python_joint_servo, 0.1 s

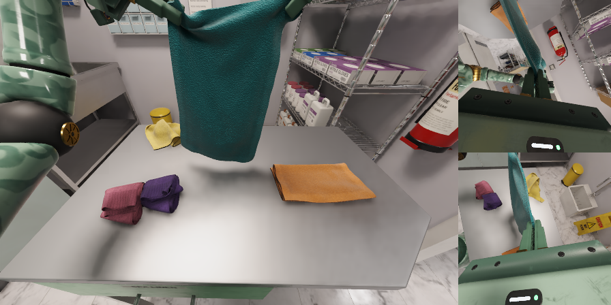R joints 142 35 -81 75 -89 95 -67, 586 -111 1245, 38 60 -70, 91 -14 38, 3. L joints 108 12 -13 62 145 -139 -16, 592 94 1237, 2 -89 -47, 78 -28 57, 5. Torso joints 179. Base. Head 0 40. Camera 227 0 1220, 77 0 -64, 0 -100 0
right.servo_j([2.484, 0.611, -1.415, 1.313, -1.546, 1.654, -1.165])
right.gripper.move(0.003)
left.servo_j([1.888, 0.202, -0.222, 1.087, 2.525, -2.419, -0.281])
left.gripper.move(0.005)
torso.move(0.179)
base.move(0.000, 0.000, 0.000)
head.move(0.000, 0.697)

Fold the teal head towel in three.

right.servo_j([2.479, 0.595, -1.423, 1.282, -1.566, 1.634, -1.184])
right.gripper.move(0.000)
left.servo_j([1.896, 0.183, -0.205, 1.046, 2.465, -2.421, -0.334])
left.gripper.move(0.000)
